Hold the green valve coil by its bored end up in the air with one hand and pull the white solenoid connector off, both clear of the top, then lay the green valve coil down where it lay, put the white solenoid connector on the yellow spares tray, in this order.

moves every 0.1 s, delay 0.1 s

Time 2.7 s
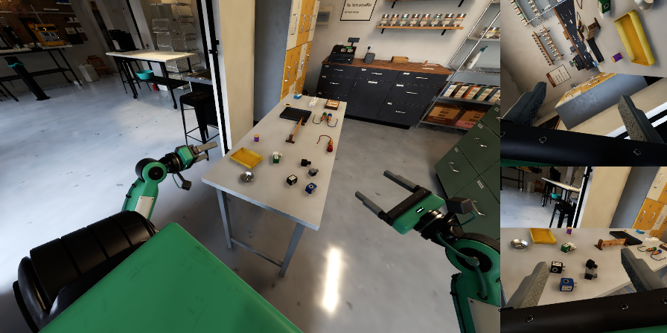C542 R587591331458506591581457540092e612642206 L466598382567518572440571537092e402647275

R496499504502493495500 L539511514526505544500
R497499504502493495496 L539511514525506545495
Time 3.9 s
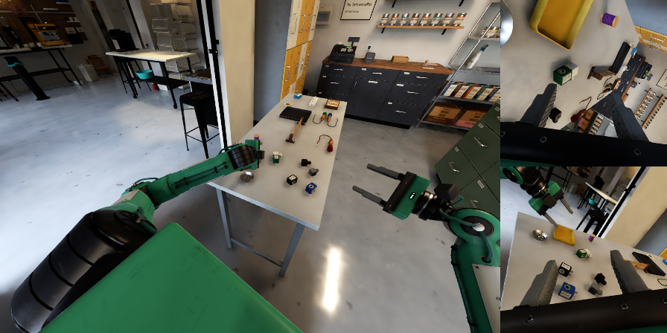C542 R583591337435511576556439557067e618635216 L515615399532552579514415550067e408617338

R497499502502494496500 L534518512503521546500
R498499502501495497500 L531517512501522546500
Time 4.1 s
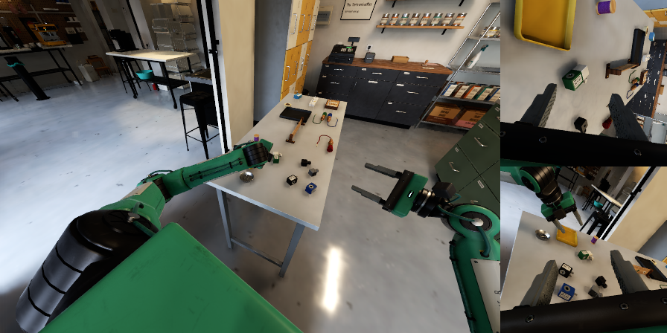C542 R582591338433512573551437558067e618634218 L522619402525558577549423542067e418615345

R498499502501496497500 L527516512500525545500
R498499502501496497497 L521515511498527544497
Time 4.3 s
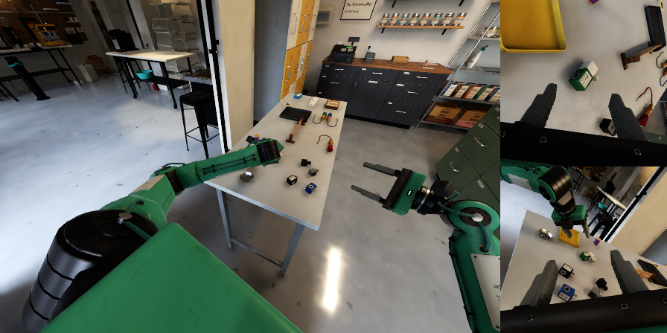C542 R582591339430513571548435559067e619633220 L528623405516565575577444532067e428611351

R497498502501497498500 L515514510497526539497
R497499503500498499500 L511513510498523532500
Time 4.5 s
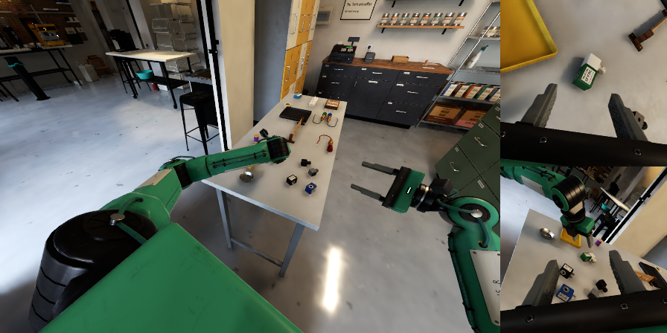C542 R581591339429514569545434560064e619632222 L532627408509570571595472515064e435606355

R498499502500499499500 L507511509498517521500
R499499501 L504508507499511512500
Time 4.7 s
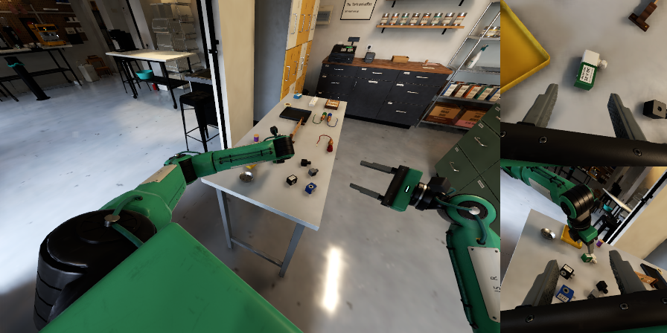C542 R581591340428514568544434561064e619631223 L534630410505572569600493500064e440603358

R499499500
L500500500
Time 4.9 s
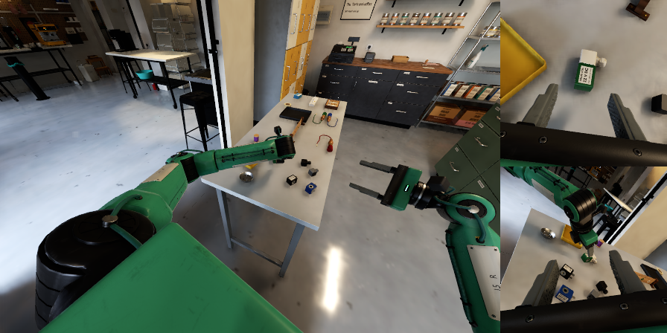C542 R581591340428515568544433561064e619631223 L535631412504573568600500494064e441601359

L499499499500500500500
hold
L500499499
